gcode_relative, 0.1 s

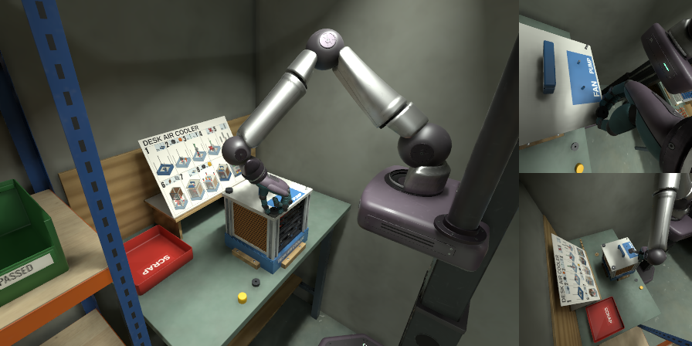R 382 180 252, 0 0 -100, -62 -78 -1, 23, tips 15 27 125, 24 66 125, 6 64 125, -10 40 66, -21 39 60. Base. Camera -19 760 735, 55 -70 -46, -78 -62 1

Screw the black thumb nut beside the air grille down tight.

G91 G1 X0.0 Y0.0 Z0.0 A0.2 B-0.1 C-11.0 S21.4
M100 (thumb) 0.0 -2.2 0.1
M100 (index) 0.0 -1.1 0.0
M100 (middle) 0.0 2.1 0.3
